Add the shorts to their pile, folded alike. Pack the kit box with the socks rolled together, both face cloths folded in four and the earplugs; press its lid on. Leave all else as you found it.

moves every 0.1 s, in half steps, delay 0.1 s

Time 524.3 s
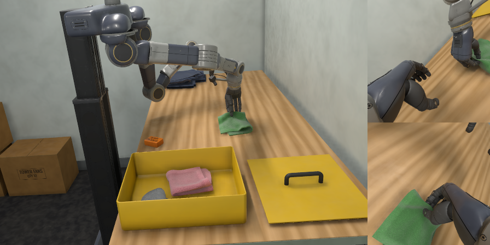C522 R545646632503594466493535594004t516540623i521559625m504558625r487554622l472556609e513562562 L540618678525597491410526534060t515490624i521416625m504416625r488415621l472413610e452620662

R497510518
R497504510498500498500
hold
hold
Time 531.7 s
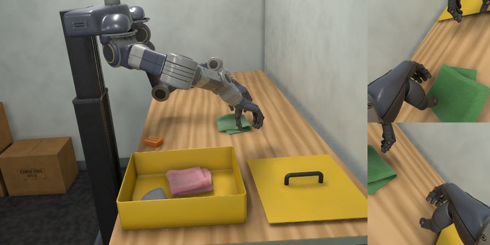C522 R553634564503600502594496533046t515517624i521578625m504577625r487577622l472580610e491555490 L554638624502600499414503550049t515485624i521421626m504421626r488421621l472419609e462618660

R505504476500518500500 L517512455502504504500m500501500
R501504486500510500500 L518512457502502504500t500499500i500501500
L518512459502502504500r500501500l500501500
L518512461502502504500
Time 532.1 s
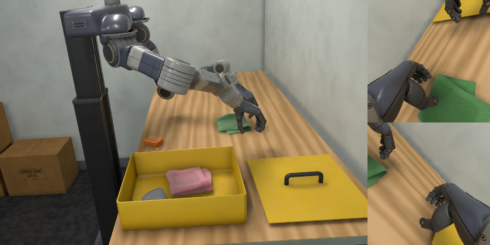C522 R554635559503600501597497523046t515517624i521578625m504577625r487577622l472580610e489558488 L558641614499600501415498552047t515485624i521422626m504422626r488421621l472419609e470616659

L514510465502502502500
L507504480500502500500
L502500494
hold
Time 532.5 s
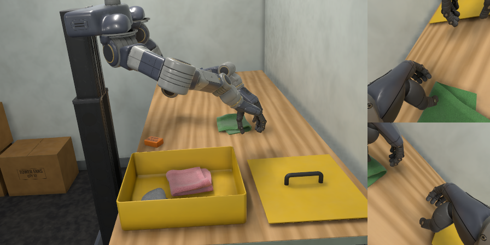C522 R554635559503600501597497523046t515517624i521578625m504577625r487577622l472580610e489558488 L561643608497600502416496554047t515484624i521422626m504422626r488422621l472420609e476613657

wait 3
R498498502
R498500504 L498498504
hold
hold
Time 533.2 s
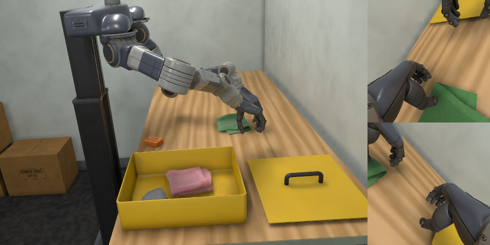C522 R554635560503600501597497524046t515517624i521578625m504577625r487577622l472580610e489558488 L561643608497600502416497554047t515484624i521422626m504422626r488422621l472420609e476613658

hold
L500508500502498502500
L500516498502496504500
L502516498502494502500
